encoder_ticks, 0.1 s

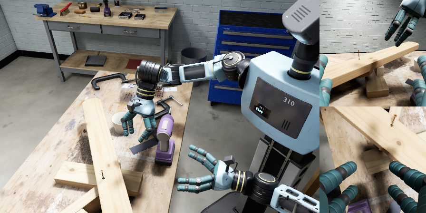R joints 55 49 -32 110 68 -98 103, 532 -225 1144, 41 21 -89, 48 -88 1, 41, tips 19 -28 131, 19 29 131, -19 30 131, -19 -29 131. L joints 74 52 -101 129 136 30 24, 464 -26 1131, 61 -79 0, -79 -61 0, 112, tips 19 66 131, 19 -66 131, -19 -66 131, -19 66 131. Torso joints 776. Camera 788 322 1734, -43 -66 -62, -84 54 0
2675,2605,1682,3301,2823,932,3225,41,19,-28,131,19,29,131,-19,30,131,-19,-29,131,2885,2642,898,3518,3595,2393,2318,112,19,66,131,19,-66,131,-19,-66,131,-19,66,131,776

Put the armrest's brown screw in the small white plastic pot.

2697,2528,1634,3198,2688,1012,3276,31,19,-23,131,19,22,130,-19,23,130,-19,-22,130,2885,2642,898,3517,3594,2392,2319,112,19,66,131,19,-67,130,-19,-66,131,-19,66,131,776
